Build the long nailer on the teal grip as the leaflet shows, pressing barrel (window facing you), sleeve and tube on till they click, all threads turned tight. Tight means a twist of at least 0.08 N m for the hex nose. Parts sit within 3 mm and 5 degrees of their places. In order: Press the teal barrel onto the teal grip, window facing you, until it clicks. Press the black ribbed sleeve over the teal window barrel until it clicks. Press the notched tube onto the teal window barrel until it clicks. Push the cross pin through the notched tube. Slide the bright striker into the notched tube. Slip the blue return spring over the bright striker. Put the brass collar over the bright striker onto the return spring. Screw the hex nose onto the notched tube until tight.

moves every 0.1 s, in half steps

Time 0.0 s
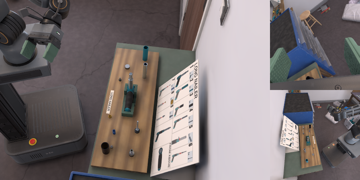C556 R422667393470529409414533539094e362624465

R500500500500500500472
R510508510502496501500
R528518524503490504500
R548530542503482506500
R564542558505474507500
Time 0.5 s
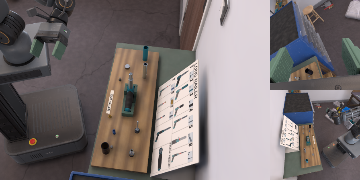C556 R429672399478530407410529531082e364624464

R574548565506470510500
R576552569506468510500
R578554570506466510500
R578552570509466509500
R580552571509466509500
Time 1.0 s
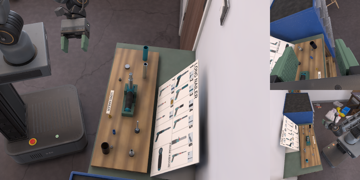C556 R450685418503534406402519504066e374625463

R578554570508466511500
R577554572508466511500
R579552573508466511500
R579552573508464511500
R579554573508464511500
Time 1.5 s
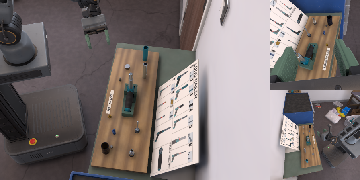C556 R470699438528541413404510474066e389627467

R579554573508464511500
R579554573509464509500
R579552573509466509500
R578552574508466511500
R580554575508464511500
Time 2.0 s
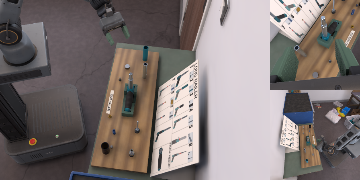C556 R491713458548550428416503446066e403634474

R577554576508464511500
R578552574509466509500
R578552574509468509500
R572550569507470508500
R564544562505472507500
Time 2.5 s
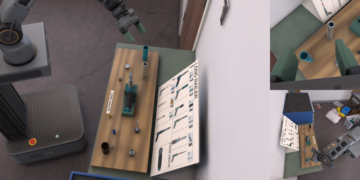C556 R510727477561559447434500425066e416644481

R550534550504478505500
R535522535504484505500
R519512519
R508504507
R502502501500498500500
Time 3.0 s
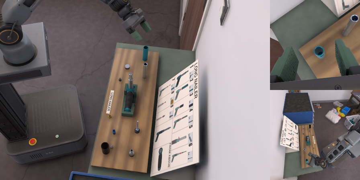C556 R516732484564562454442500419066e421650484

hold
hold
hold
R505520496500500500478
R509542491
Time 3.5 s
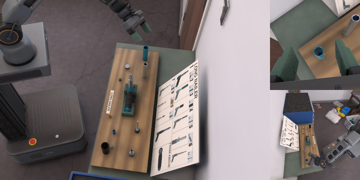C556 R517734483564562454442500418066e422650484

R514566487
R517578486
R516580488
R513572489
R509556491
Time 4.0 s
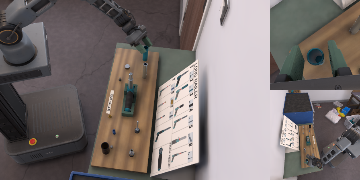C556 R521754480564562454442500418044e431662484

R507542495
R506532497
R505524496500500500460
R502514496501500498460
R500504500501500498460
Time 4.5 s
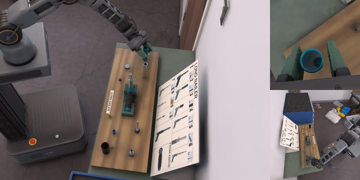C556 R522761479564562454442500418037e435669485

R500500500500500500460
hold
hold
hold
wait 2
R500476500
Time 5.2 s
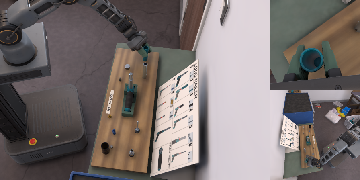C556 R522760479564562454442500418026e435669485

R500454500
R500438500
R497434496
R493428480
R487428461
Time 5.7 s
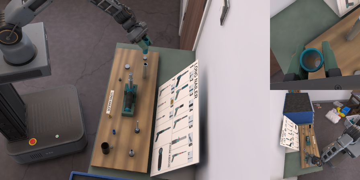C556 R521743476564561454442500418026e429658482

R479430438
R474434422
R470436413
R470438413
R471438416
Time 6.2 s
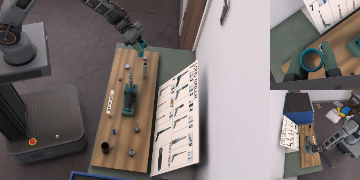C556 R514725455564561455442500418026e418643471

R470438418
R473444424
R476452435
R485464453
R489476469
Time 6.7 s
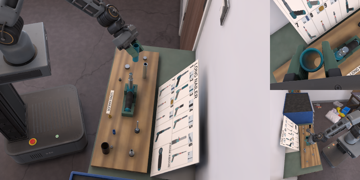C556 R508713438564561454442500418026e406635463

R495488484
hold
hold
hold
hold
R494504481
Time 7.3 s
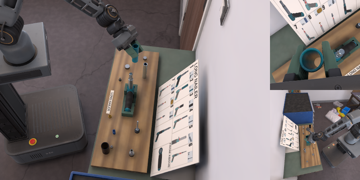C556 R507712436564561454442500418026e405634462

R486508458
R482510440
R482512438
R485518453
R491524475
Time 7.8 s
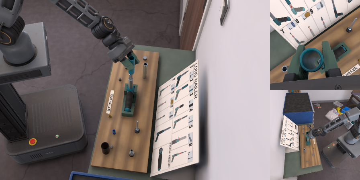C556 R503715423564561454442500418026e405634457

R496528491
R499530497
R500528500
R500528500
R500528500
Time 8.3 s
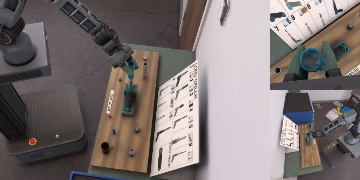C556 R503723422564561454442500418026e408636456

R500524500
R500514500
hold
hold
R498518499
